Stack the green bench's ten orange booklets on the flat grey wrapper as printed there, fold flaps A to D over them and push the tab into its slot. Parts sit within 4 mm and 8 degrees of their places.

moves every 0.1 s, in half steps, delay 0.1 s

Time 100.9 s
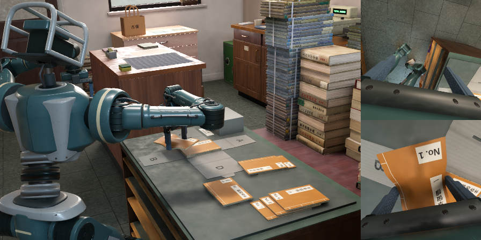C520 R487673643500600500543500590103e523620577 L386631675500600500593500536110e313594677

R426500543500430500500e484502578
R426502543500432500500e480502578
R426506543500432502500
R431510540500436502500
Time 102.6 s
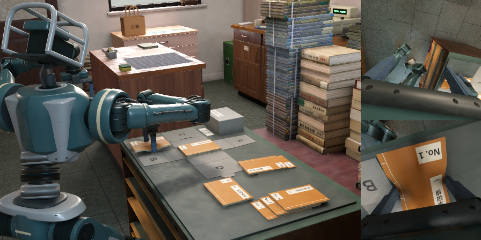C520 R462682658500600500464500593110e514625603 L386631675500600500593500536110e313594677

hold
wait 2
R500488500
R505476497
R525466486
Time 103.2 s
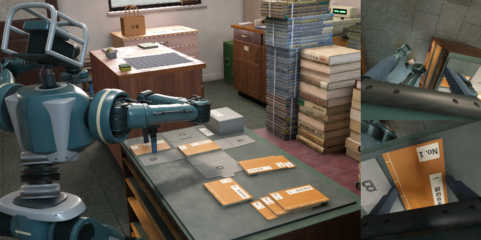C520 R462680658500600500464500593110e514624603 L386631675500600500593500536110e313594677

R551464474500502500500
R573474461
R588488453500504500500
R595496450498504500500
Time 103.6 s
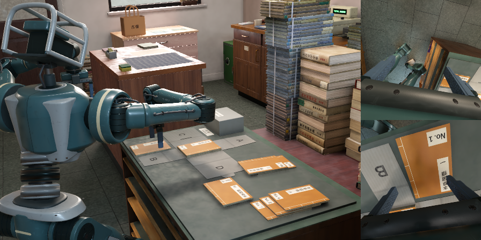C520 R474674651500600501465500594110e520620589 L386631675500600500593500536110e313594677

R597500448498504500500
R595502448500504500500
R595500450500504500500
R595500450500504500500
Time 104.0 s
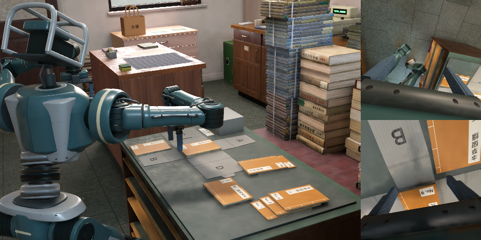C520 R495674640500600500468500595110e524618568 L386631675500600500593500536110e313594677

R595500450500504500500
R595500450500504500500
R595500450498504500500
R597500448498504498500
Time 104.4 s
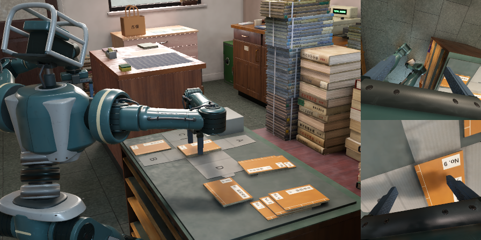C520 R515674629499600500470499596110e523616553 L386631675500600500593500536110e313594677

R597500448500504498500
R595500450500504500500
R595500450500504500500
R597500450500504500500
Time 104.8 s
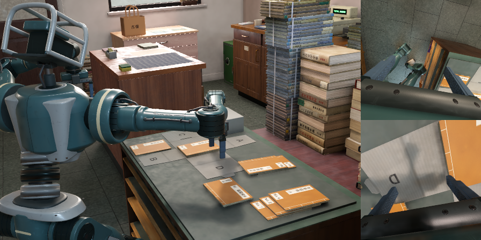C520 R536674618499600500473500596110e521614544 L386631675500600500593500536110e313594677

R597500450500504498500
R595500450500504498500
R593500450498504500500
R588502453498504500500
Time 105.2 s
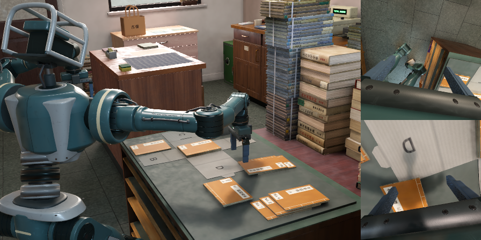C520 R557674607500600500476500597110e520614542 L386631675500600500593500536110e313594677

R577504459
R555508472500502498500
R530512487
R511510496
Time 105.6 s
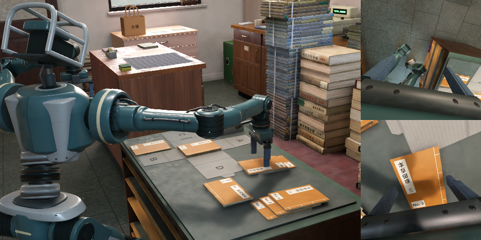C520 R571675599500600500478500598110e521614544 L386631675500600500593500536110e313594677

R502504498
hold
hold
R501502504500498500500
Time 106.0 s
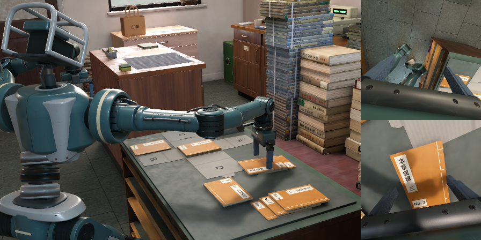C520 R572676599500600500478500598110e521614544 L386631675500600500593500536110e313594677

R503506509500496500500
R502508510500496500500
R501508508500496500500
hold
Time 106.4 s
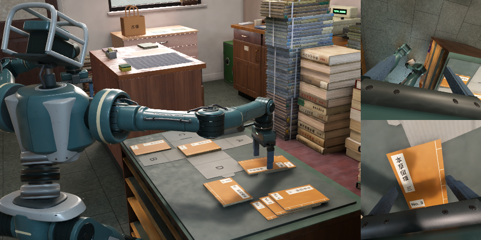C520 R572677600500600500475500597110e521615546 L386631675500600500593500536110e313594677

R500502502
hold
hold
R500506500
R500512500
